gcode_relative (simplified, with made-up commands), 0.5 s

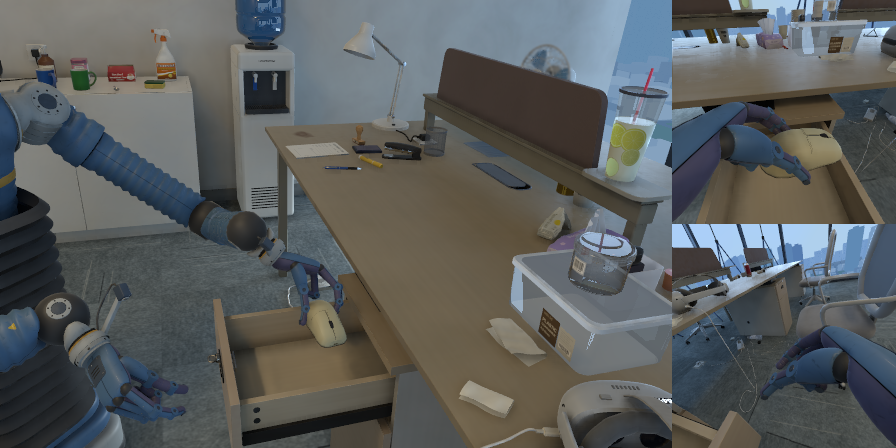R 822 -99 730, 61 53 -59, 66 -75 0, 19, tips 16 17 144, 15 66 142, 6 35 80, -9 32 71. L 885 251 713, 54 -35 -76, -55 -84 0, 63, tips 15 -6 145, 24 -81 142, 6 -86 143, -9 -35 58. Camera 1346 -574 1379, -41 80 -43, 88 47 4

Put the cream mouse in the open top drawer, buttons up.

T1 G91 G1 X-0.1 Y0.5 Z0.2 A0.0 B0.0 C0.0 S17.0
T2 G91 G1 X-0.3 Y0.7 Z-20.8 A0.0 B0.0 C0.0 S47.2
T2 M100 (index) -0.8 -0.1 1.0
